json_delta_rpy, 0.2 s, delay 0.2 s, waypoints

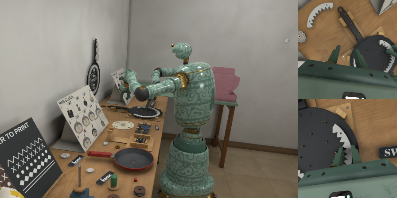R 396 34 31, 29 8 -95, 29 -96 1, 24. L 504 253 132, 27 -20 -94, -58 -81 0, 43. Base. Camera -238 1773 631, 32 -90 -28, -93 -36 8

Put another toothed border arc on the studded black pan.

{"right": {"position": {"x": -0.6, "y": 0.1, "z": -2.4}, "rotation": {"roll": 0.0, "pitch": 0.0, "yaw": -0.3}, "grip": 0.18}, "left": {"position": {"x": -0.4, "y": -0.1, "z": 0.5}, "rotation": {"roll": 0.0, "pitch": 0.0, "yaw": -0.4}}, "base": {"forward": -0.1, "left": 0.1, "turn_left": 0.0}}
